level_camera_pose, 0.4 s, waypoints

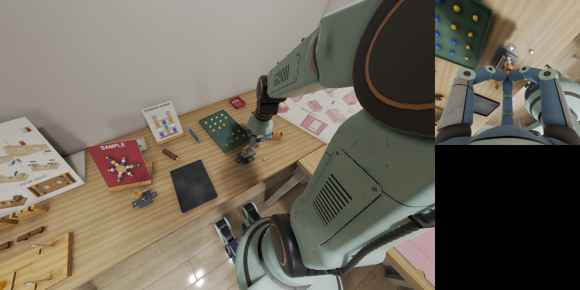R 155 496 363, 1 100 0, 50 0 -86, 7, tips 0 -11 132, 10 5 132, -10 6 132. Base. Head -28 55. Camera 605, 0 82 57, 100 0 0
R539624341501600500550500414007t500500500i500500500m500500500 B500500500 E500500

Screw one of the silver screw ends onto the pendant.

R539624341500600500523500403000t500501499i499499499m501499498
